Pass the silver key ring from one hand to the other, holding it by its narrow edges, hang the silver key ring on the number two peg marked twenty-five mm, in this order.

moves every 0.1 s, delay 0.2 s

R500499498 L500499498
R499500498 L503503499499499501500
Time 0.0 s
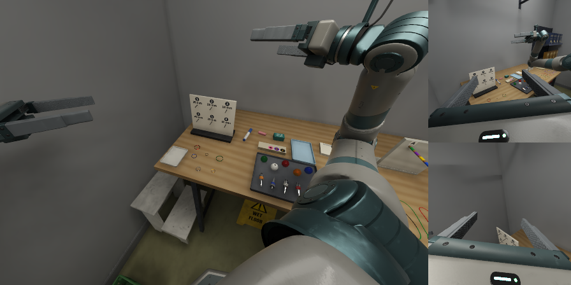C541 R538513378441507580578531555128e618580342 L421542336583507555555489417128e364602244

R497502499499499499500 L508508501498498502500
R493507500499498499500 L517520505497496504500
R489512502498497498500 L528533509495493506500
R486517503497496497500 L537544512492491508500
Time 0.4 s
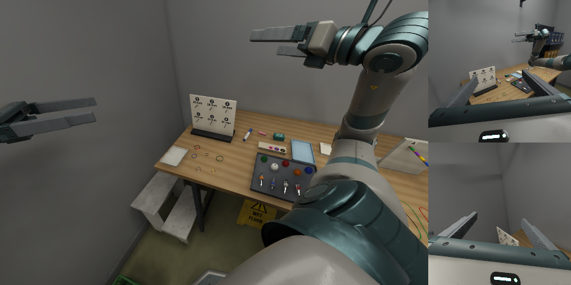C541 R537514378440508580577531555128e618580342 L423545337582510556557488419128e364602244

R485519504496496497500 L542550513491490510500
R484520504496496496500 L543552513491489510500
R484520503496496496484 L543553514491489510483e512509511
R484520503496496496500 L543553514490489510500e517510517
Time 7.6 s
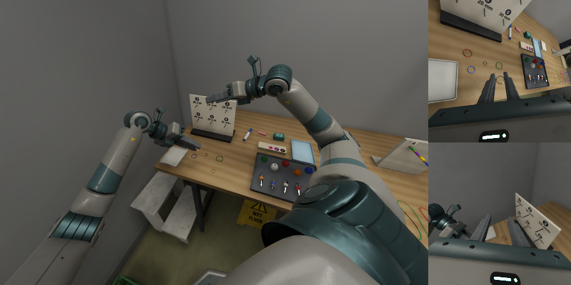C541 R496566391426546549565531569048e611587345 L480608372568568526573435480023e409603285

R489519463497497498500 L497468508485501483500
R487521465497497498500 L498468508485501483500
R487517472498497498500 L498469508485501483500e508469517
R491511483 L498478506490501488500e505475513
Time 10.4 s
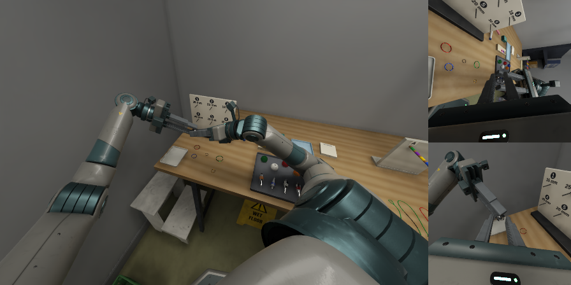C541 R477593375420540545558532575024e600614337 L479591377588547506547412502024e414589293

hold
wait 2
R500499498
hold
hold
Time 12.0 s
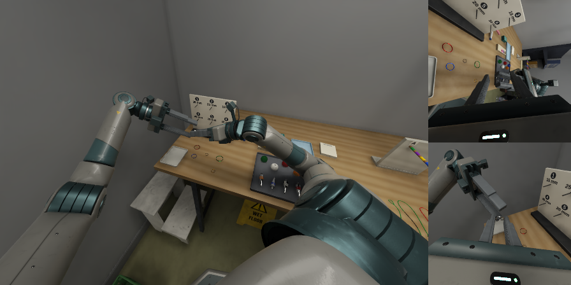C541 R478593375420540545558532575024e601613337 L475589377588547506547412502059e411587293

R508497524496517494500 L458485495512508509500
R505499529495521494500 L458487496514510510500
R503501531495522493500 L459489496514509510500
R502502531495523493500 L462490496513509509500
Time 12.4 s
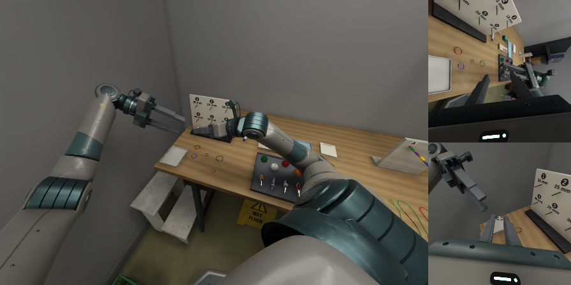C541 R481592381428545553569532566024e595611343 L461585376585552505553416490059e404578293

R502502531495523492500 L469492496511507508500
R502502530495523493500e449493526 L479494496508505506500
R503502529495523493500e458482527 L488497497
R504501529495523493500e468471529 L494498498
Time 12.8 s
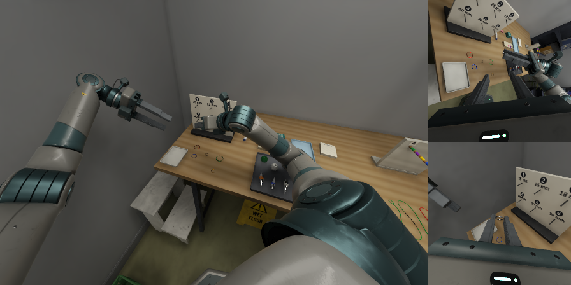C541 R482593392448554566585529543024e579611352 L449582375580560505559424473059e400571292

R506501529495523493500e473464528
R507501529494523493500e476461527 L499498498500501500500
R509501528494523493500e477461524
R510500528495522493500e478462521 L500499497
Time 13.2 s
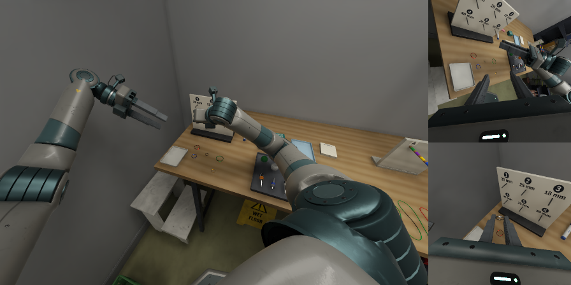C541 R483594402472561574596523517024e569601361 L447581375579561506560426470059e400570292

R510500527495522493500e482454521
R511500526495522493500e487443521
R512500525495522493500e490436520
R513499522495520494500e490440516
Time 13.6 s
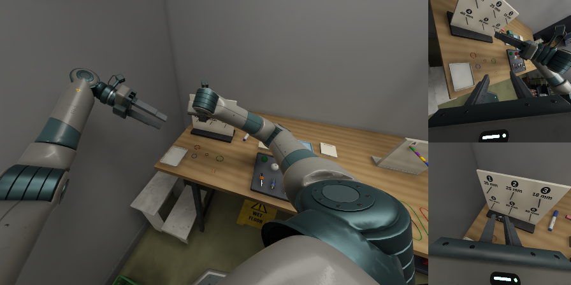C541 R486595412497567574598515490024e563585369 L447581375579561505560426469059e400570292

R512499519496515495500e493455510
R509498516497509497500e498471505
R506498511499504499500e502484502
R503498506
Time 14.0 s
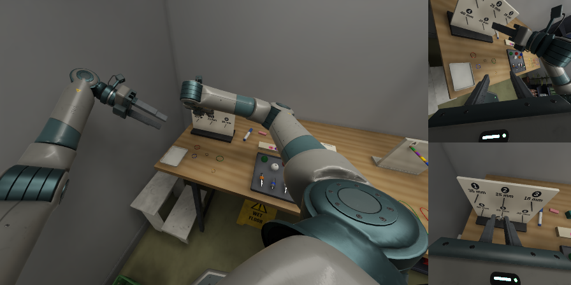C541 R490595420518571569595507468024e561568373 L447581375579561505560426469059e400570292

L500499498
hold
hold
hold
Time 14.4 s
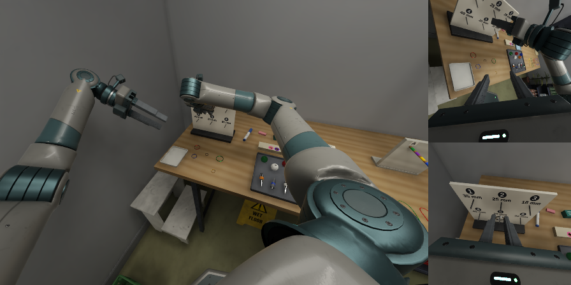C541 R492595422519571568594507466024e561566373 L447581375579561505560426469059e400570292

hold
R500499498
hold
L500499497
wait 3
R501498501
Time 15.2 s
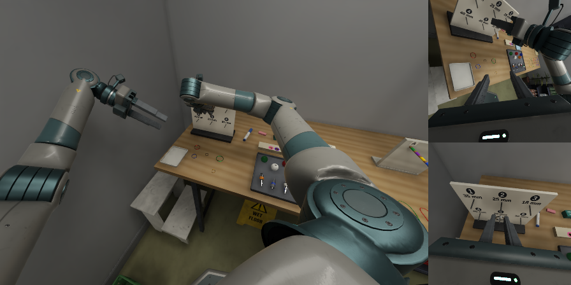C541 R492595422519571568594507466024e561566373 L447581375579561505560426469059e400571292

R502498505e501492501
R504497509e503489501
R505497513e506489500
R506497514e504489500
R506499515e504489500
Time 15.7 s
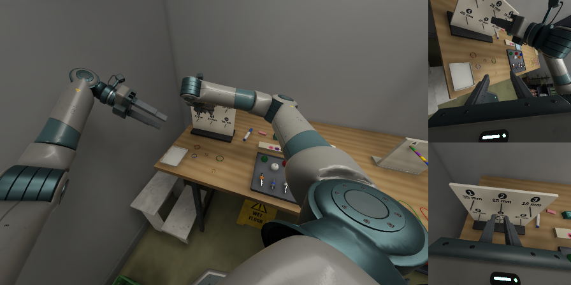C541 R492594425520571568594507466024e563563373 L447580375579561505560426469059e400570292

R505502513e504492500
R504503511e502494500 L500499498
R503503507
R501503503
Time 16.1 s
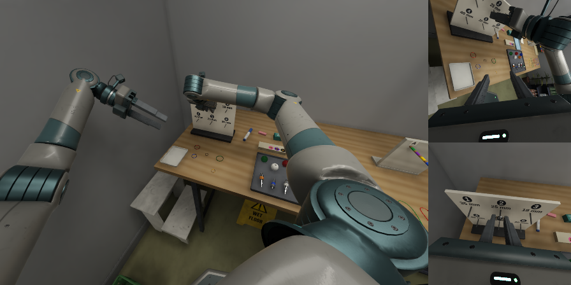C541 R494595430519571568594507466024e565560373 L447581375579561505560426469059e400570292

hold
hold
hold
R500498498500500500536
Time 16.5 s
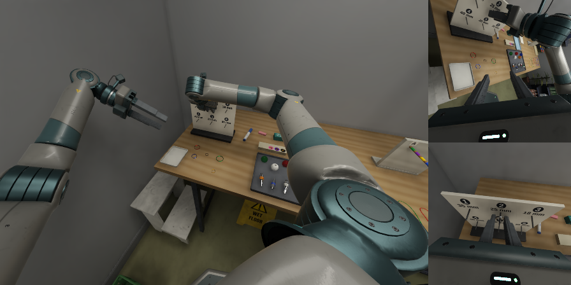C541 R495597432519571568594507466024e565560373 L447581375579561505560426469059e400571292

hold
hold
hold
hold
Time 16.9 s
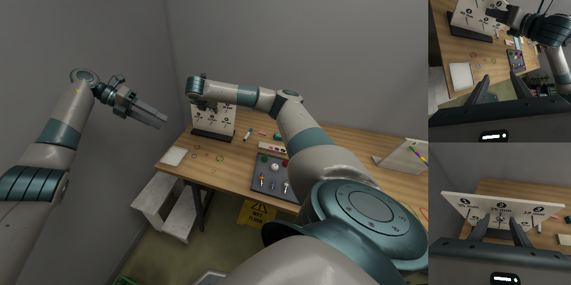C541 R495597431519571568594507466060e565560373 L447581375579561505560426469059e400571292

R498498493e497493501
R496497485e498488501
R492494472e495479502
R490491459e493474501 Le503497502
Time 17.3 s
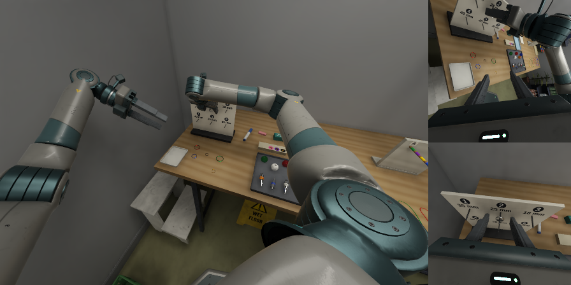C541 R494597431519571568594507466060e565558373 L447581375579561505560426469059e400570292

R489489450e490466501
R490488446e488461500
R493489448e487460499
R495489454e487462498
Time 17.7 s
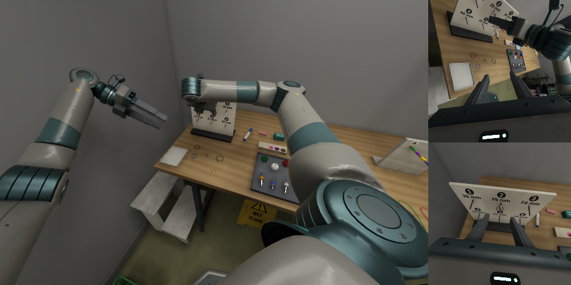C541 R491594418519571568594507467060e563547373 L447581375579561505560426469059e400570292

R497492464e488470498
R498494475e492481499
R499497486e494489499
Re497496500
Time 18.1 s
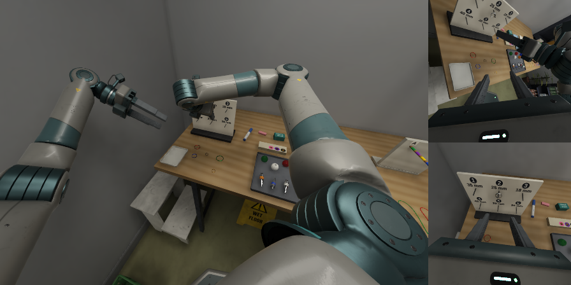C541 R490591404519570568594507467060e560537373 L447581375579561505560426469059e400570292

hold
hold
hold
hold
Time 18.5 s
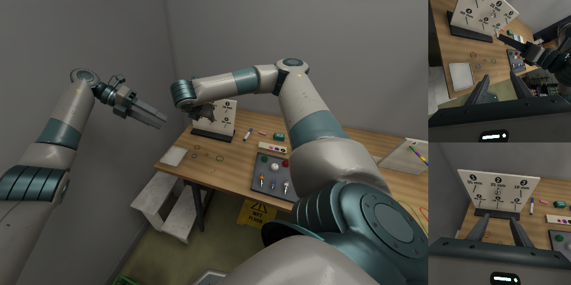C541 R489591402519571568594507466060e559536372 L447581375579561505560426469059e400571292

hold
hold
hold
hold
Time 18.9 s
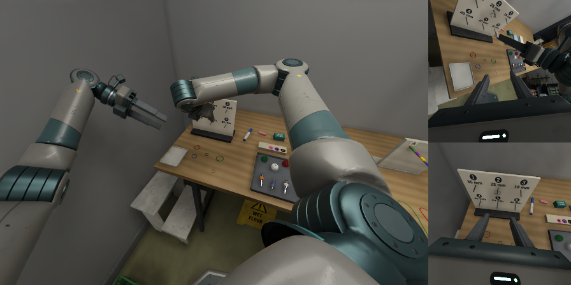C541 R489591402519571568594507466060e559536372 L447581375579561505560426469059e400571292

R500498498
hold
hold
hold
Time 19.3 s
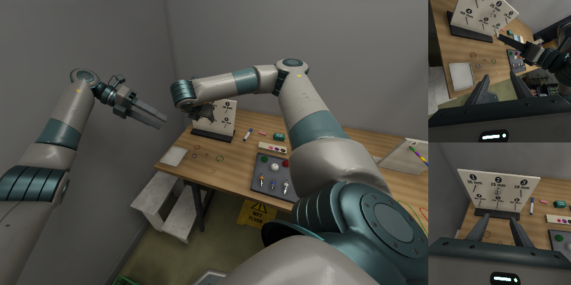C541 R489591402519571568594507466060e559536372 L447581375579561505560426469059e400571292

hold
hold
hold
hold
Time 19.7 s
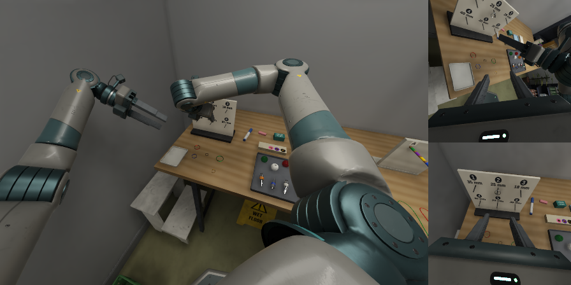C541 R489591402519571568594507466060e559536372 L447581375579561505560426469059e400571292

hold
hold
hold
hold
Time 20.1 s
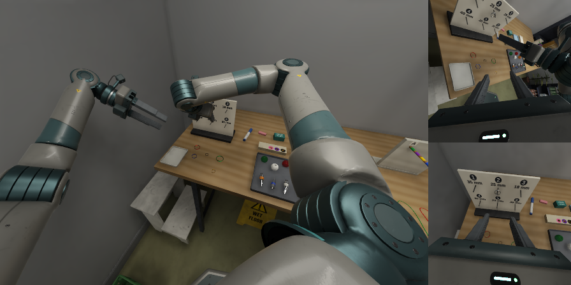C541 R489591402519571568594507466060e559536372 L447581375579561505560426469059e400571292

done
